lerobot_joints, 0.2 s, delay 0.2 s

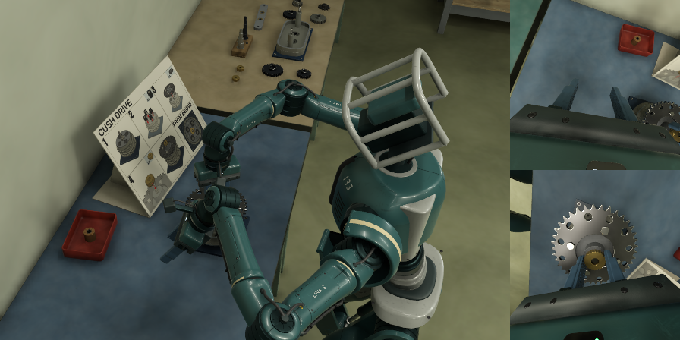R joints 98 0 -85 74 -84 97 -57, 454 74 1002, 1 0 -100, 75 67 1, 34. L joints 121 72 -101 123 -103 85 63, 463 325 1069, 55 14 -82, 22 -98 -2, 59. Torso joints 349. Base. Camera 4 1147 2168, 23 -70 -67, -94 -35 5
{"right_j1.pos": 98.3, "right_j2.pos": 0.0, "right_j3.pos": -84.7, "right_j4.pos": 74.2, "right_j5.pos": -83.7, "right_j6.pos": 97.0, "right_j7.pos": -56.8, "right_grip.pos": 31, "left_j1.pos": 120.9, "left_j2.pos": 71.6, "left_j3.pos": -100.8, "left_j4.pos": 123.0, "left_j5.pos": -103.2, "left_j6.pos": 85.3, "left_j7.pos": 62.8, "left_grip.pos": 54, "t1.pos": 348.6, "forward.pos": 0.0, "left.pos": 0.0, "turn_left.pos": 0.0}

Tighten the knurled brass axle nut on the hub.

{"right_j1.pos": 99.4, "right_j2.pos": 0.0, "right_j3.pos": -86.3, "right_j4.pos": 74.2, "right_j5.pos": -82.2, "right_j6.pos": 95.9, "right_j7.pos": -5.4, "right_grip.pos": 0, "left_j1.pos": 120.9, "left_j2.pos": 71.6, "left_j3.pos": -100.8, "left_j4.pos": 123.0, "left_j5.pos": -103.2, "left_j6.pos": 85.3, "left_j7.pos": 62.8, "left_grip.pos": 54, "t1.pos": 348.6, "forward.pos": -0.1, "left.pos": 0.0, "turn_left.pos": 0.0}
